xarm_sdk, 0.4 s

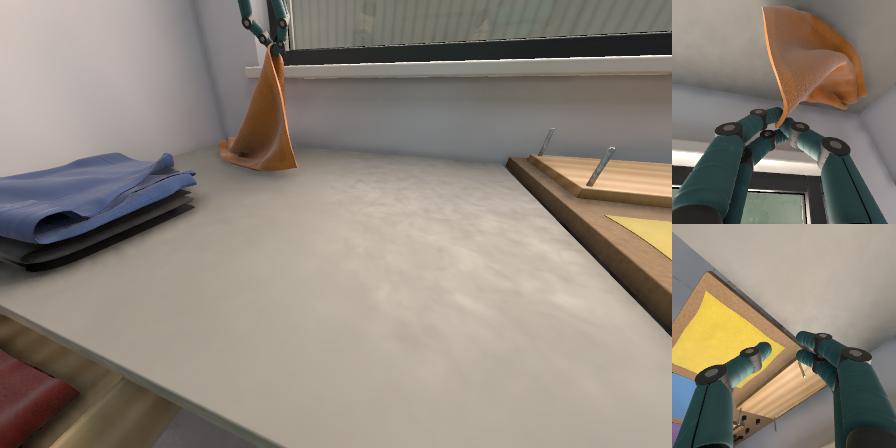R 431 -196 1015, 23 -1 -97, 71 69 16, 27, tips 0 -23 145, 12 21 147, -12 21 147. L 724 294 1053, 45 4 -89, -8 100 0, 0, tips 0 3 145, 12 -8 148, -12 2 144. Base. Head 14 32. Camera 189 22 979, 83 21 -52, 25 -97 0
right.set_servo_cartesian([431.0, -195.6, 1014.6, 170.9, 9.5, 132.9])
right.set_gripper_position(180)
right.move_thumb(0.0, -22.5, 145.5)
right.move_index(11.5, 21.3, 146.6)
right.move_middle(-11.5, 21.1, 146.8)
left.set_servo_cartesian([723.9, 294.0, 1053.1, 180.0, 26.7, -175.2])
left.set_gripper_position(0)
left.move_thumb(0.0, 3.1, 144.8)
left.move_index(11.5, -8.5, 147.6)
left.move_middle(-11.5, 1.8, 144.3)
base.move(0.0, 0.0, 0.0)
head.move(14.3, 31.5)

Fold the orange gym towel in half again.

right.set_servo_cartesian([431.0, -195.6, 1014.5, 170.9, 9.5, 132.9])
right.set_gripper_position(181)
right.move_thumb(0.0, -22.9, 146.3)
right.move_index(11.5, 21.1, 146.6)
right.move_middle(-11.5, 21.1, 146.9)
left.set_servo_cartesian([699.8, 245.0, 1081.7, 181.2, 23.7, -181.0])
left.move_thumb(0.0, -26.1, 124.1)
left.move_index(11.5, 19.8, 131.9)
left.move_middle(-11.5, 20.8, 132.7)
base.move(-0.1, 0.0, 0.0)
head.move(14.4, 31.5)
